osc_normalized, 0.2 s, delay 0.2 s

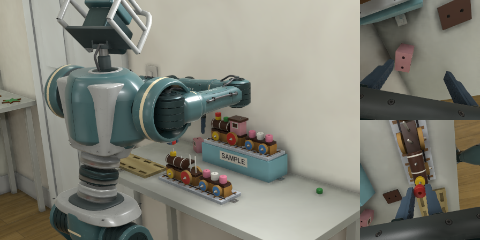R 362 67 152, 0 0 -100, -99 10 0, 21. L 597 189 96, 8 13 -99, -82 57 0, 98. Base. Camera -914 -1175 762, 70 66 -29, 67 -74 -6

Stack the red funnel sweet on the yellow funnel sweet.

[0.000, 0.000, 0.000, 0.000, 0.000, 0.000, 0.66, 0.007, 0.003, -0.031, 0.004, 0.002, 0.005, -0.78, 0.000, 0.000, 0.000]
